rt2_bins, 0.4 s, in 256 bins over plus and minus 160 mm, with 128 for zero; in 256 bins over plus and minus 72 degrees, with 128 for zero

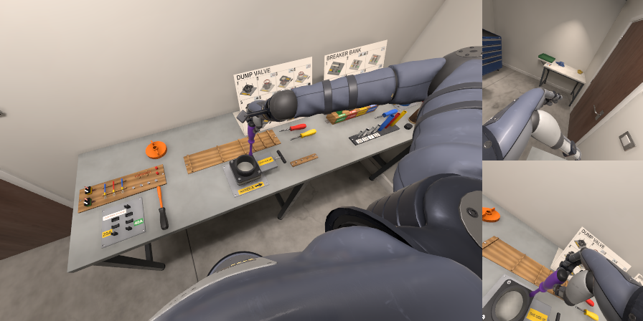R 521 -243 1126, 8 2 -100, 100 -4 8, 19, tips 16 30 124, 24 67 126, 6 61 124, -11 43 56, -22 42 51. L 399 403 1463, 74 40 -54, 48 -88 0, 96, tips 15 12 123, 21 -106 124, 4 -106 125, -13 -107 122, -28 -104 102. Base. Head -22 57. Camera 115 -28 1613, 50 -20 -84, -38 -92 0

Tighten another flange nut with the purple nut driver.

0 128 128 128 129 129 178 244 127 127 129 128 128 128 128 128 128 128 128 128 128 128 128 128 128 128 128 128 128 0 128 128 128 128 128 128 128 128 128 128 128 128 128 128 128 128 128 128 128 128
